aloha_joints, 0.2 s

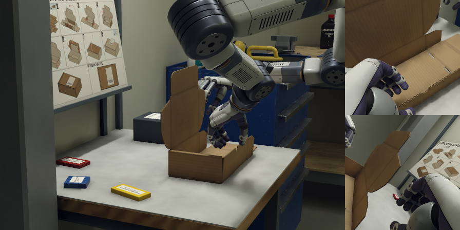R joints 20 35 -17 70 117 -71 -91, 547 -219 120, 18 62 -76, 22 73 65, 26, tips 15 26 125, 21 68 126, 4 67 126, -12 68 121, -28 70 109. L joints 73 44 -123 130 3 -53 121, 368 56 100, -10 -40 -91, -99 16 3, 31, tips 15 -24 124, 21 -69 125, 4 -70 125, -13 -71 121, -28 -72 109. Torso joints 801. Base. Camera -64 1410 477, 40 -89 -22, -91 -41 1
[1.268, 0.774, -2.141, 2.262, 0.055, -0.920, 2.119, 0.32, 0.015, -0.024, 0.124, 0.021, -0.069, 0.125, 0.004, -0.070, 0.125, -0.013, -0.071, 0.121, -0.028, -0.072, 0.109, 0.356, 0.618, -0.295, 1.228, 2.042, -1.242, -1.592, 0.28, 0.015, 0.026, 0.125, 0.021, 0.068, 0.126, 0.004, 0.067, 0.126, -0.012, 0.068, 0.121, -0.028, 0.070, 0.109, 0.801, 0.000, 0.000, 0.000]

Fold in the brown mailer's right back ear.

[1.226, 0.766, -2.138, 2.221, 0.017, -0.902, 2.127, 0.32, 0.015, -0.024, 0.124, 0.021, -0.069, 0.125, 0.004, -0.069, 0.125, -0.013, -0.071, 0.121, -0.028, -0.073, 0.109, 0.356, 0.618, -0.295, 1.229, 2.042, -1.241, -1.591, 0.28, 0.015, 0.026, 0.125, 0.021, 0.068, 0.126, 0.004, 0.066, 0.125, -0.012, 0.068, 0.121, -0.028, 0.070, 0.109, 0.801, 0.000, 0.000, 0.000]
